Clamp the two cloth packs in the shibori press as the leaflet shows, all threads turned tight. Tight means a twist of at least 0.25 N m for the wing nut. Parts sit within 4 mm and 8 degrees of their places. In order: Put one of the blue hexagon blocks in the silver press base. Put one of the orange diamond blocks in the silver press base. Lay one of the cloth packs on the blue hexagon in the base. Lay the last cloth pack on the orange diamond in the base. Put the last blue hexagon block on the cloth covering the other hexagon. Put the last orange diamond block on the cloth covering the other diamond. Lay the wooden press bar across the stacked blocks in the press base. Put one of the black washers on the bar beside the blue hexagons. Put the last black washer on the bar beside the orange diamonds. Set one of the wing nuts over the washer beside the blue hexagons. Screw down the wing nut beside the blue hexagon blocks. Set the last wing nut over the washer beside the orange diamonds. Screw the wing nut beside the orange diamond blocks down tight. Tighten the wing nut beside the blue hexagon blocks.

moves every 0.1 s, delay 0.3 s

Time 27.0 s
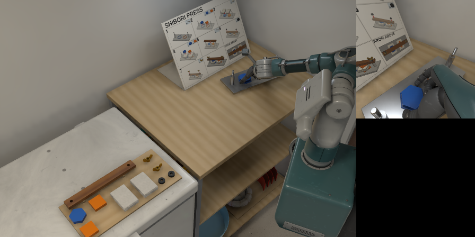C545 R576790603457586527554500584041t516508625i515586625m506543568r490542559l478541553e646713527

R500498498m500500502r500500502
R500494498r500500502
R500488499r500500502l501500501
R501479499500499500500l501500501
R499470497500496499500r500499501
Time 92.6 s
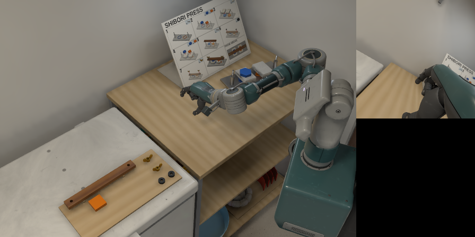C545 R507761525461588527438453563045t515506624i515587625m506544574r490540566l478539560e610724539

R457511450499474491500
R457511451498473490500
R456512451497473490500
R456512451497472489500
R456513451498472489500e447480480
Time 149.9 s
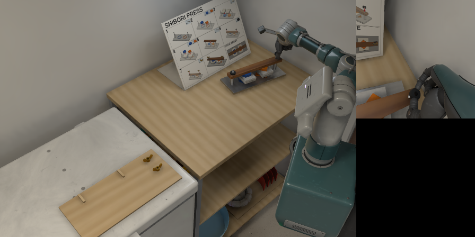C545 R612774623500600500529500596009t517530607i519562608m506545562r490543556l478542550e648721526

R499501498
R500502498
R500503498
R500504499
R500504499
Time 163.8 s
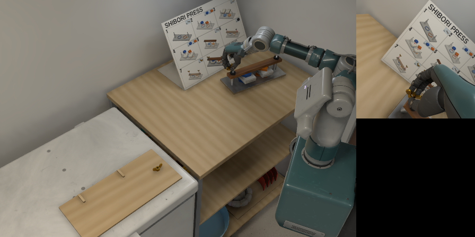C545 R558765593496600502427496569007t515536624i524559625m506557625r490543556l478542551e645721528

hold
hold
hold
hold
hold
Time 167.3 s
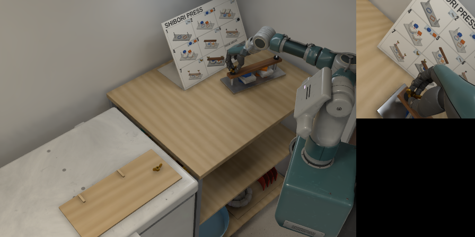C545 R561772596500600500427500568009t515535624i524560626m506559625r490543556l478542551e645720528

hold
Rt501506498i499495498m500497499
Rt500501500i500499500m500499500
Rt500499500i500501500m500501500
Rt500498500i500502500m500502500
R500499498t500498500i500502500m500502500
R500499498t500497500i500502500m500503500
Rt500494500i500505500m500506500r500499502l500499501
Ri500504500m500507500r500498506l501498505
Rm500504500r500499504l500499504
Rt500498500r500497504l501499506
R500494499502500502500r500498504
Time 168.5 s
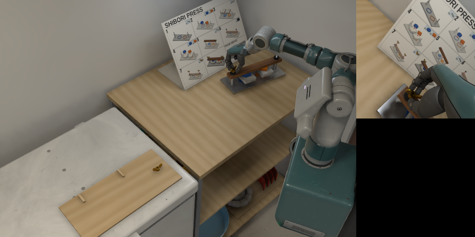C545 R561772595500600500427500568019t515531624i524565626m506564625r490542557l478541551e645720528

R499483499506500506500l501499504
R497477500512500512500l500500502
R495481502517500519500r500500502
R495489502517500519500l500500501
R497495500r500501501
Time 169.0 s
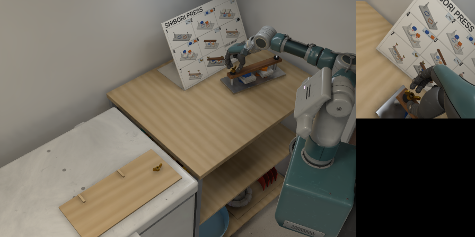C545 R560767596494600506427492568024t514528624i524566626m506567625r490539564l479539559e648721526

R499498498503500503500r500501501
hold
R500500499
Rt503501501i500503500
Rt526512498i502522501m501511503r500500502
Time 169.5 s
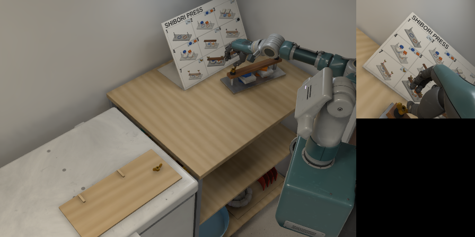C545 R558763597475594524431466564024t514528624i524567626m506567625r490540566l478539560e654722522

Rt546531487i503551492m500534504r499507531l500499511
Rt548549470i502560481m499565493r494546554l493519538
Rt525558458i501553472m498572476r494590538l485558540
Rt497551460i500530478m498546478r496594504l480581513
Rm499519486r495559482l484563491
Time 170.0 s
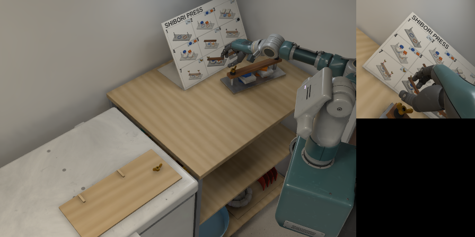C545 R558763598475594524431466564038t559554614i527612620m506601630r489546598l479539574e654722522

Rt490510493i499499501m499507493l494528486
Rt497494506i494478518m499486510r498502498l500506495
Rt496479513i490446529m499439518r501461517l502489508
Rt485466513i491422523m501403492r505415503l510446512
Rt472457503i496432509m502415456r507409468l517423485
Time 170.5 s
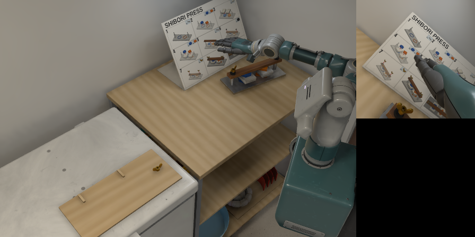C545 R557763598475594524431466564026t558601577i525636605m504647608r483639603l459618590e654722522

Rt471461494m502455451r505442449l515437462
Rt480475493i501486498m501489471r503482460l511473459
Rt489487498i500496499
Rt495498496i500497499r500499494l501500494
R499502498t497497498i500495499m500500499
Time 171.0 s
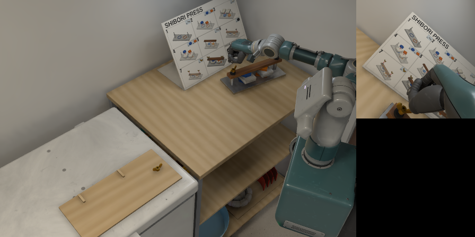C545 R558763598475594524431466564000t528549584i517553626m506544577r490541572l477539566e654722522

R499508498
R499514498
R500515500
R502512502500500501500
R505509503
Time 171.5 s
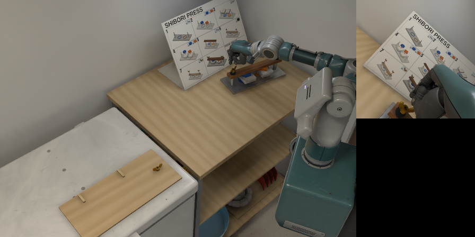C545 R557767597475594523431466564000t521544580i517547624m506544575r490540566l478539560e653722522

R509506503
R513502502e506504495
R515500499
R515499493
R513500488
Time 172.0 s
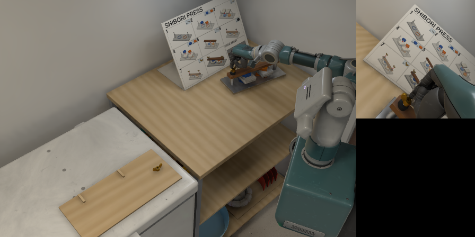C545 R561771600474594523431465564000t521544580i517547624m506544574r490540566l478539560e654722521

R510500483
R503499480
R496499480
R488499483
R483500489
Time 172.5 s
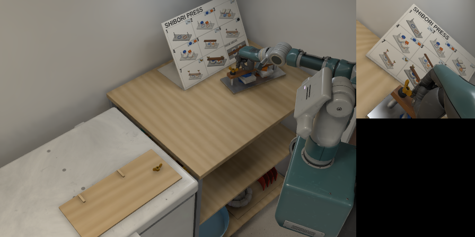C545 R566771594475594523432465564000t521544580i517548625m506544574r490540566l478539560e660723517

R481500496
R480500502
R484499509i500502501
R489499514
R496500517
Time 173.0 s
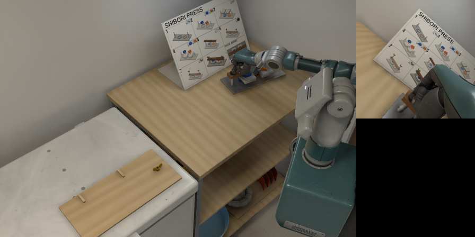C545 R559771591474594523432465564000t521544580i518545623m506544574r490540566l478539560e657723519

R503500517i499505502
R509500515i499507502
R515499510i498507502e502504498
R519500504i499506502e508503494
R521500497i499506502e512501491
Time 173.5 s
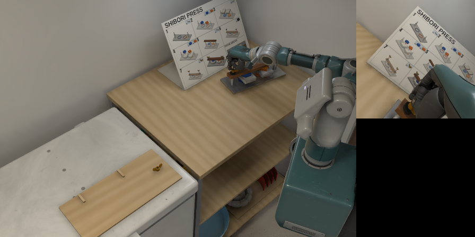C545 R557771599474594523431466564000t521544580i518546624m506544574r490540566l478539560e652722523

R519500490i499504501e513503489
R514499484e514503488
R506499480i499500500
R499500479i500497499
R492499481i500495499
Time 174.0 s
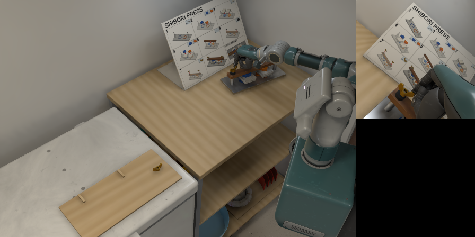C545 R566771597474594524432465564000t521544580i516556627m506544574r490540566l478539560e658723518

R485500485i501493498
R481500490i501493498
R479500497i501495499
R480500505
R484500512i500499500
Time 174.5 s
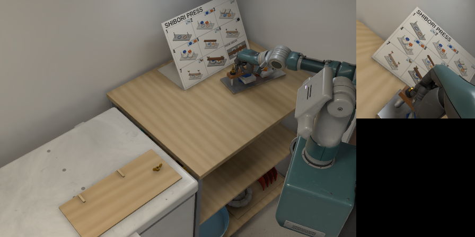C545 R562771590475594524432465565000t521544580i517550625m506544574r490540566l478539560e659724517

R491499515i500499500
R499499517i499502501
R506499516i499503501
R512499513
R517500508e505503496
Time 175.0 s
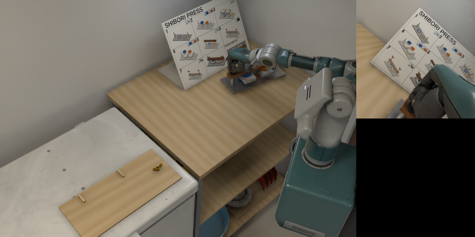C545 R556772596475594523431466564000t521544580i518543623m506544574r490540566l478539560e653722522

R521500502
R521500494i499502501
R518500486i499503501
R511500481
R503499479
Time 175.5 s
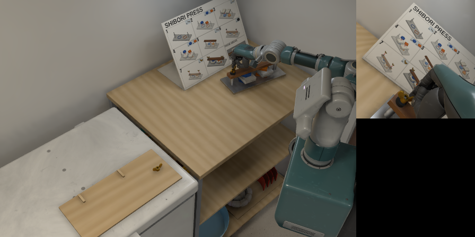C545 R563772600474594523431465564000t521544580i517547624m506544574r490540566l478539560e656723520

R495500480
R488500483i500496499
R484500488
R481499494i500496499
R480499501
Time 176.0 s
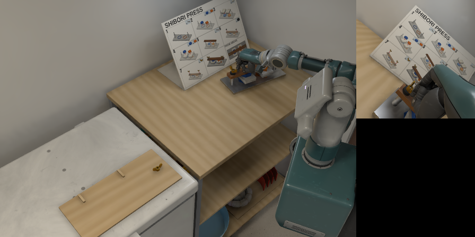C545 R565772591475594524432465564000t521544580i517550625m506544574r490540566l478539560e660723516

R482500508
R488500514i500501500
R495500517
R502500517i499505502e493501505
R509499515i499506502
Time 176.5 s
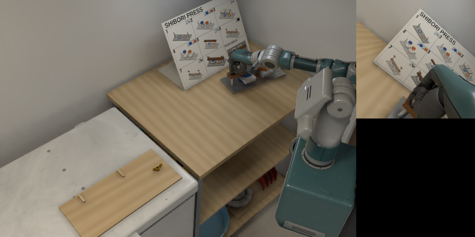C545 R556772593474594523431465564000t521543580i518543623m506544574r490540566l478539560e654723521

R515499511
R519500506i499504501
R520500498i499504501
R519500490i499504501
R515500484i499504501
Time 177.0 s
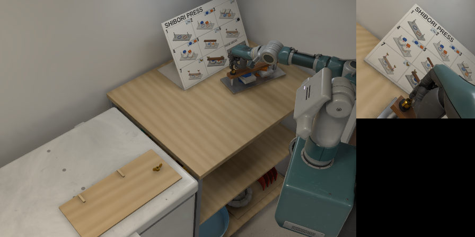C545 R560772600474594523431465564000t521544580i517547624m506544574r490540566l478539560e654723522

R508500480i499503501
R500500479
R493500481i499500500
R486500485i500498499
R481499490
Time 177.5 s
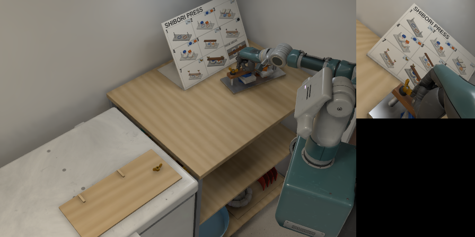C545 R566772594475594524432465564000t521544580i516553626m506544574r490540566l478539560e660723516

R480499497i500499499
R481500504i499503501
R485500511i500500501e485502512
R491500515i499505502e486501511
R496499513i500501500
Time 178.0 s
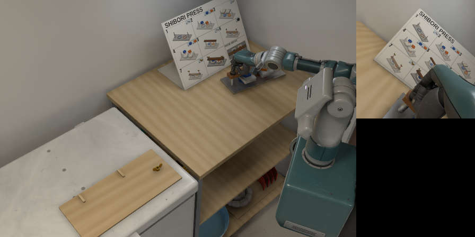C545 R559772591475594523432465564000t521544580i517547624m506544574r490540566l478539560e657723519

R500499504
R500499497i499502501
Ri499502501
hold
Ri500501500
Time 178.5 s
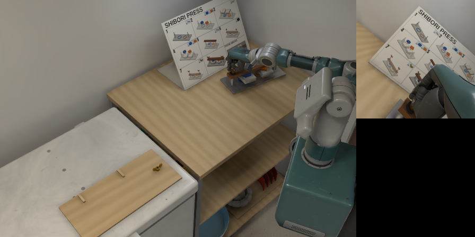C545 R556772596474594523431465564000t521544580i518546624m506544574r490540566l478539560e653724522

hold
hold
R501499501i500502501
R501499503i500502501
R501500503
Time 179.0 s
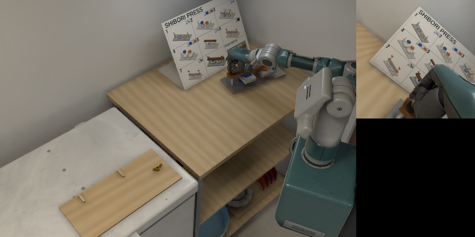C545 R556772595474594523432465564000t521544580i518546624m506544574r490540566l478539560e653724522

R501500504i499503501
R502500504i499504501
R503500504i499505502
R504500504
R505500504i499504501
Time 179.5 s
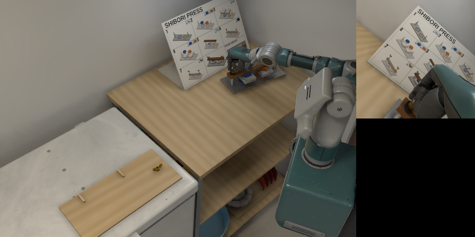C545 R557772597474594523431465564000t521544580i518545624m506544574r490540566l478539560e653723523

R505500503i499505501
R506500502
R506500501
R507499501i499505502
R507499500i499506502
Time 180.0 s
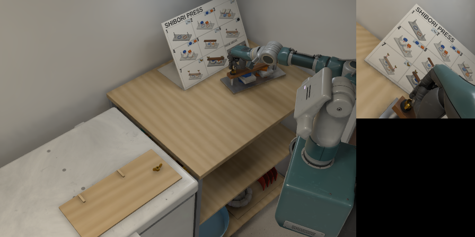C545 R558772599474594523431465564000t521544580i517546624m506544574r490540566l478539560e653723523

R507500500i499504501
R506500499i499501500
R506500498i500498499
R506499497i500497499
R506499496i500498499
